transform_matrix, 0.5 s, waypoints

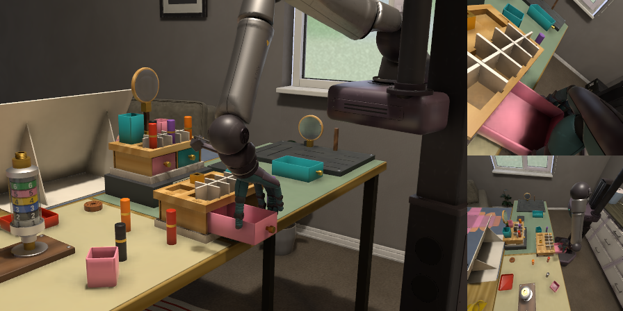R 175 361 51, 2 -1 -100, 22 -97 1, 89, tips 15 -3 125, 21 102 125, 3 100 126, -13 100 121, -28 97 106. Base. Camera -599 1088 452, 73 -64 -24, -65 -76 1
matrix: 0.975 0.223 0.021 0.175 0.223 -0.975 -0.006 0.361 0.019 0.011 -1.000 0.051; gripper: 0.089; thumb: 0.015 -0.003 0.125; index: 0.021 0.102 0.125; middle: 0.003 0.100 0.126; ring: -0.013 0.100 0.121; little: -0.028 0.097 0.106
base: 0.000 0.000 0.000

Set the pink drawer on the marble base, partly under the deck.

matrix: 0.979 0.202 0.021 0.186 0.202 -0.979 -0.005 0.368 0.020 0.009 -1.000 0.051; gripper: 0.074; thumb: 0.014 0.027 0.125; index: 0.020 0.086 0.129; middle: 0.004 0.093 0.126; ring: -0.012 0.094 0.122; little: -0.027 0.097 0.106
